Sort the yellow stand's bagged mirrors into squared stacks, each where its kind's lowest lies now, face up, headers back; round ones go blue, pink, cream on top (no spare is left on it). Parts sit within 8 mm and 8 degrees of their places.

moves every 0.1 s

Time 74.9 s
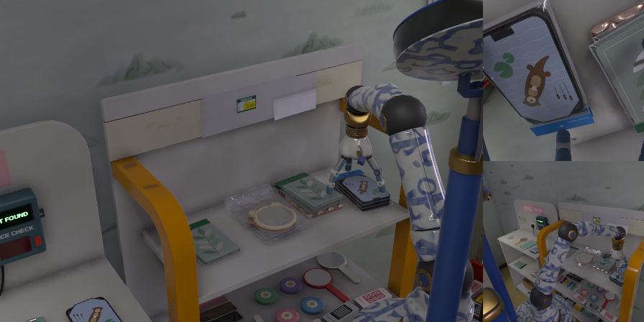C528 R574731634500600500410500543142t500415645i573542645m428542645e584645556

R478500497500461500500i501501500m499501500
R478500497500461500500
R479500497500461500500t500501500
R479500497500461500500
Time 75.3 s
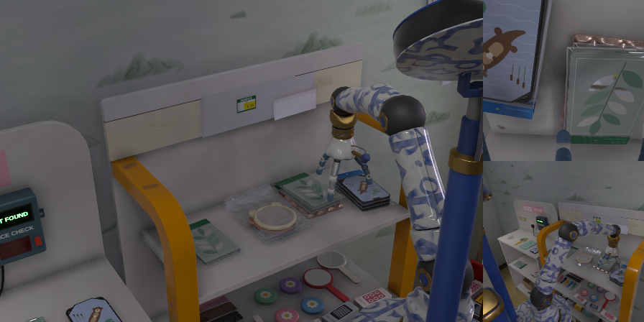C528 R565731633500600500401500484142t500416645i574542645m427542645e584645556

R478500496500461500500
R478500496500461500500
R479499497500461499500
R479500497500463500500
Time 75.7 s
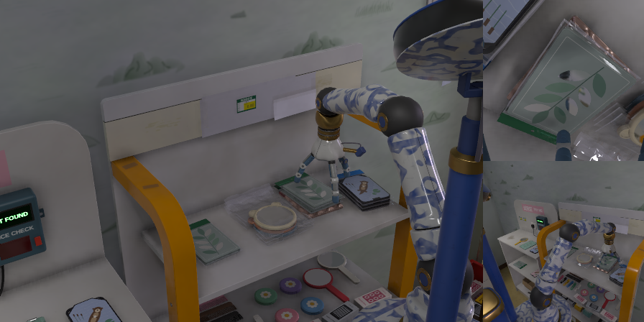C528 R555731632500600500427500431142t500416645i573542645m427542645e583646557

R481503497500467500500
R485505498500473500500
R490507498500483500500
R496508499500492500500
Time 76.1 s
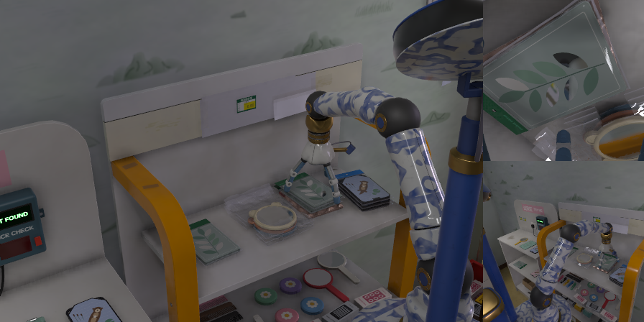C528 R549733631500600500453500411142t500416645i573542645m427542645e582648559

R499506500
R500502500
hold
hold
hold
